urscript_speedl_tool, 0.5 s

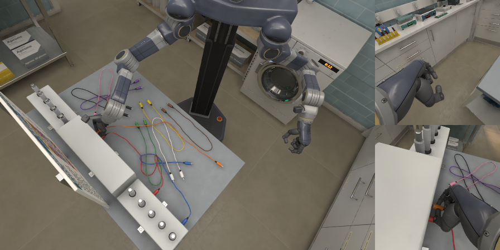R -327 936 434, -15 89 -43, -60 26 75, 1, tips 15 36 106, 18 58 109, 6 45 62, -10 43 56, -22 42 51. L 539 851 370, -39 90 -16, -38 0 92, 9, tips 17 -30 106, 18 -65 108, 7 -43 74, -10 -40 66, -21 -39 60. Base. Camera 982, 9 88 47, 100 -10 0

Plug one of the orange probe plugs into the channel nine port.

speedl(in_tool([0.004, 0.000, 0.003, 0.02, 0.00, -0.02]), a=5) # right
rq_move(254) # right
set_thumb([-0.004, -0.002, 0.001]) # right
set_index([0.000, 0.000, 0.000]) # right
set_middle([0.000, 0.000, 0.000]) # right
set_ring([0.000, 0.000, 0.000]) # right
set_little([0.000, 0.000, 0.000]) # right
speedl(in_tool([0.001, -0.001, 0.001, 0.00, 0.00, 0.00]), a=5) # left
rq_move(230) # left
set_thumb([0.000, 0.000, 0.000]) # left
set_index([0.000, 0.000, 0.000]) # left
set_middle([0.000, 0.000, 0.000]) # left
set_ring([0.000, 0.000, 0.000]) # left
set_little([0.000, 0.000, 0.000]) # left
set_base([0.000, 0.000, 0.000])
